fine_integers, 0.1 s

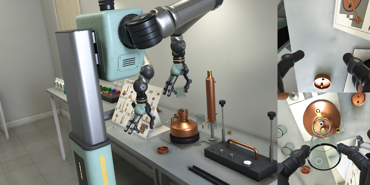R 424 14 272, -4 -1 -100, -98 21 3, 44, tips 0 -32 145, 23 78 145, 0 30 146, -23 81 144. L 246 122 85, -2 -1 -100, 100 -4 -2, 66, tips 0 43 145, 23 -102 129, 0 -41 146, -23 -102 129. Base. Camera -519 -1119 674, 50 83 -26, 83 -54 -11
42356,1374,27177,19545,-24178,-250,4386,0,-3190,14494,2303,7823,14520,0,2966,14630,-2303,8107,14414,24629,12202,8527,-22571,-21734,253,6632,0,4290,14521,2303,-10247,12936,0,-4112,14635,-2303,-10232,12915,0,0,0

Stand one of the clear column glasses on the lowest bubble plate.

42332,1884,24717,19589,-24222,-278,2931,0,-2127,14255,2303,7853,14512,0,1320,14196,-2303,8074,14431,24609,12180,8530,-22567,-21731,238,6678,0,4276,14529,2303,-10273,12914,0,-4099,14662,-2303,-10260,12891,15,-3,1
